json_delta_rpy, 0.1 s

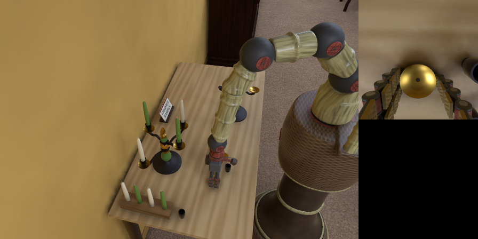R 457 254 23, 0 0 -100, 13 -99 0, 53. Base. Camera 301 1000 1177, 28 -66 -70, -94 -35 -5

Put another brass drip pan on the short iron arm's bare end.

{"arm": {"position": {"x": 0.0, "y": -0.8, "z": 5.9}, "grip": 0.37}}
